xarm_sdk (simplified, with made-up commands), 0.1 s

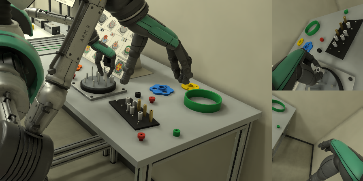R 342 -415 1213, 0 0 -100, 100 0 0, 96, tips 15 -12 123, 21 106 124, 4 106 125, -13 107 122, -28 104 102. L 426 265 945, 0 0 -100, -94 34 0, 3, tips 15 -34 124, 16 -59 125, 7 -45 63, -10 -43 55, -22 -42 51. Base. Camera 88 -1000 1469, 32 85 -41, 94 -32 7
right.set_servo_cartesian([342.2, -415.1, 1213.5, 180.0, 0.0, 90.1])
right.set_gripper_position(850)
right.move_thumb(14.9, -12.0, 123.1)
right.move_index(21.1, 105.6, 124.2)
right.move_middle(3.9, 106.3, 125.3)
right.move_ring(-12.5, 106.7, 121.6)
right.move_little(-28.2, 104.3, 102.2)
left.set_servo_cartesian([426.1, 265.1, 945.1, 179.8, -0.1, -110.1])
left.set_gripper_position(30)
left.move_thumb(15.2, -33.9, 123.9)
left.move_index(16.3, -59.5, 125.4)
left.move_middle(6.6, -45.1, 63.0)
left.move_ring(-10.1, -43.4, 55.5)
left.move_little(-22.0, -42.1, 50.7)
base.move(0.0, 0.0, 0.0)

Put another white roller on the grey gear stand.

right.set_servo_cartesian([342.5, -415.1, 1213.4, 180.0, 0.0, 90.0])
left.set_servo_cartesian([426.6, 265.5, 942.8, 180.1, 0.3, -110.1])
left.set_gripper_position(0)
left.move_thumb(16.0, -43.9, 120.4)
left.move_index(17.7, -49.2, 122.1)
left.move_middle(6.5, -45.1, 62.8)
left.move_ring(-10.2, -43.7, 55.2)
left.move_little(-21.4, -41.4, 51.0)
base.move(0.0, -0.2, 0.0)
